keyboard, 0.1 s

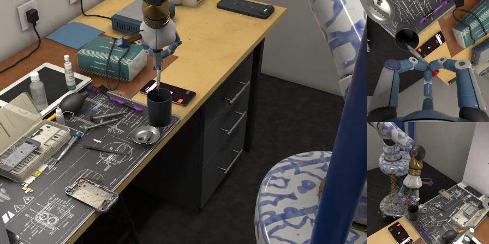R -59 645 1078, 0 92 38, 4 -38 92, 6, tips 0 -11 131, 10 5 132, -9 6 132. Camera 822, 0 62 79, 100 0 0

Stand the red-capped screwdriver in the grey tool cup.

> f12 s1 x6
